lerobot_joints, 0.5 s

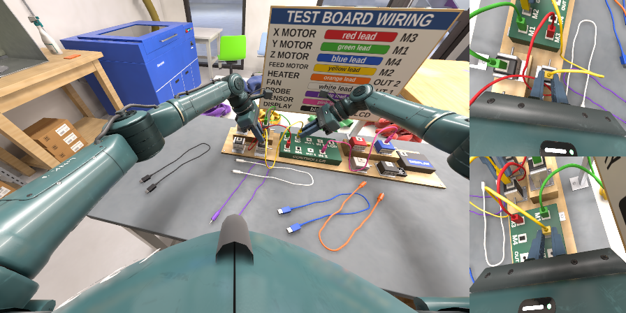R joints 81 43 -91 53 129 -69 -79, 607 -266 69, 13 63 -76, 98 -21 -1, 15. L joints 79 -3 -77 40 101 -75 -65, 569 -98 81, -10 -51 -85, -98 22 -1, 15. Torso joints 420. Base. Head 0 47. Camera 107 0 467, 68 0 -73, 0 -100 0
{"right_j1.pos": 81.1, "right_j2.pos": 43.5, "right_j3.pos": -90.9, "right_j4.pos": 53.1, "right_j5.pos": 129.1, "right_j6.pos": -69.0, "right_j7.pos": -78.9, "right_grip.pos": 13, "left_j1.pos": 79.4, "left_j2.pos": -3.0, "left_j3.pos": -77.2, "left_j4.pos": 39.6, "left_j5.pos": 101.1, "left_j6.pos": -75.0, "left_j7.pos": -65.2, "left_grip.pos": 13, "t1.pos": 419.8, "forward.pos": 0.0, "left.pos": 0.0, "turn_left.pos": 0.0, "pan.pos": -0.1, "tilt.pos": 47.0}

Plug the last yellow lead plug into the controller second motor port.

{"right_j1.pos": 78.1, "right_j2.pos": 41.2, "right_j3.pos": -90.3, "right_j4.pos": 49.1, "right_j5.pos": 129.1, "right_j6.pos": -68.6, "right_j7.pos": -81.5, "right_grip.pos": 0, "left_j1.pos": 77.4, "left_j2.pos": -5.5, "left_j3.pos": -77.2, "left_j4.pos": 34.1, "left_j5.pos": 100.5, "left_j6.pos": -74.3, "left_j7.pos": -68.8, "left_grip.pos": 0, "t1.pos": 418.3, "forward.pos": -0.1, "left.pos": 0.0, "turn_left.pos": 0.0, "pan.pos": 0.1, "tilt.pos": 47.0}
